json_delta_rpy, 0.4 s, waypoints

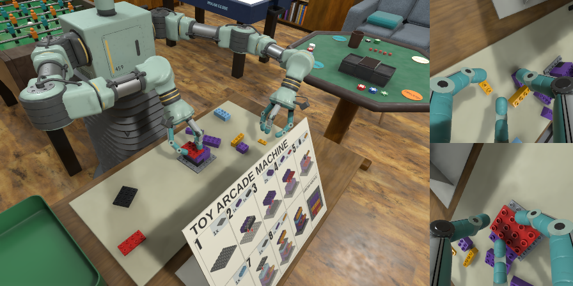R 552 -96 92, 56 1 -83, -83 -3 -56, 41, tips 0 -26 145, 27 13 146, -27 13 146. L 679 147 82, 7 -60 -80, 10 -79 60, 46, tips 0 31 146, 27 -16 147, -27 -15 146. Base. Camera 957 -500 656, -45 56 -69, 75 66 5

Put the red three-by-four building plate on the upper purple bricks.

{"right": {"position": {"x": 0.3, "y": 0.0, "z": -13.1}, "rotation": {"roll": -0.1, "pitch": 0.8, "yaw": -0.3}, "grip": 0.18, "thumb": {"thumb_x": 0.0, "thumb_y": -0.1, "thumb_z": -0.1}, "index": {"index_x": -6.0, "index_y": -1.4, "index_z": -1.7}, "middle": {"middle_x": 6.0, "middle_y": -1.3, "middle_z": -1.7}}, "left": {"position": {"x": 0.2, "y": -0.2, "z": -0.2}, "thumb": {"thumb_x": 0.0, "thumb_y": -0.4, "thumb_z": 0.2}, "index": {"index_x": -0.1, "index_y": 0.1, "index_z": 0.1}, "middle": {"middle_x": 0.4, "middle_y": -0.4, "middle_z": 0.1}}, "base": {"forward": 0.2, "left": -0.1, "turn_left": 0.0}}
